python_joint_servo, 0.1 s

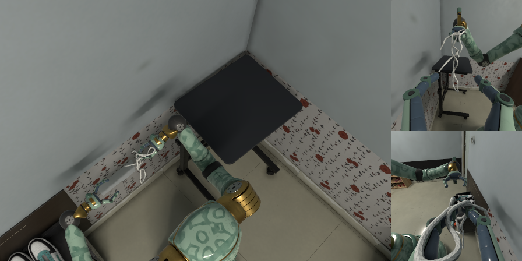R joints 40 14 -4 108 90 -95 53, 398 -40 1053, 4 95 -31, 100 -4 0, 0, tips 0 0 97, 0 6 98. L joints 33 42 -21 97 130 -70 20, 399 98 1006, 0 -100 -2, -100 0 0, 48, tips 0 29 96, 0 -29 97. Torso joints 360. Camera -98 225 2291, 32 -34 -88, -68 -73 4
right.servo_j([0.704, 0.250, -0.066, 1.890, 1.569, -1.660, 0.920])
right.gripper.move(0.000)
right.move_thumb(0.000, 0.000, 0.097)
right.move_index(0.000, 0.006, 0.098)
left.servo_j([0.570, 0.726, -0.366, 1.696, 2.277, -1.220, 0.342])
left.gripper.move(0.048)
left.move_thumb(0.000, 0.029, 0.096)
left.move_index(0.000, -0.029, 0.097)
torso.move(0.360)

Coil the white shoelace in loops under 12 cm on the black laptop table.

right.servo_j([0.734, 0.237, -0.053, 1.883, 1.568, -1.682, 0.942])
right.move_thumb(0.000, 0.006, 0.094)
right.move_index(0.000, -0.003, 0.094)
left.servo_j([0.553, 0.711, -0.380, 1.670, 2.256, -1.227, 0.304])
left.gripper.move(0.047)
left.move_thumb(0.000, 0.030, 0.096)
